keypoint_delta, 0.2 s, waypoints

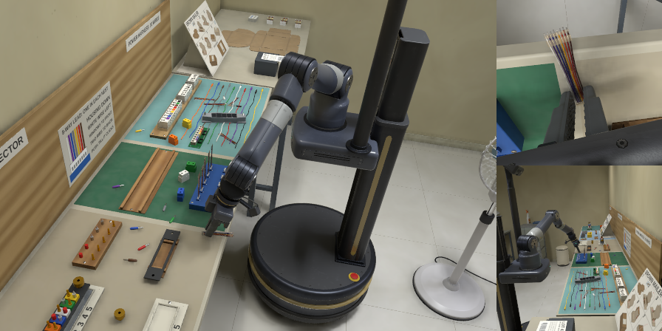R -43 907 919, -35 94 -1, 4 0 -100, 13. Base. Camera 922, 4 59 81, 100 -8 0

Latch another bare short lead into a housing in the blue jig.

R505468504493496491495498516
